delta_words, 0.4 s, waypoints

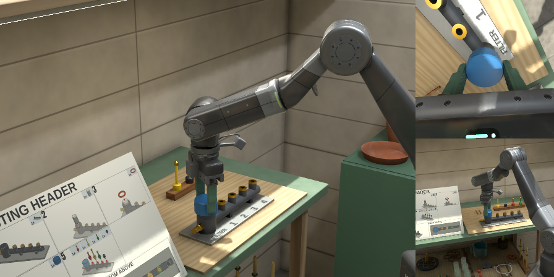R -11 702 1424, 0 100 0, 40 0 -92, 57. Camera 796, 0 35 94, 100 1 0

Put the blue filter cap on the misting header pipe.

R right 1 down 1 away 1 cw 22 close 5
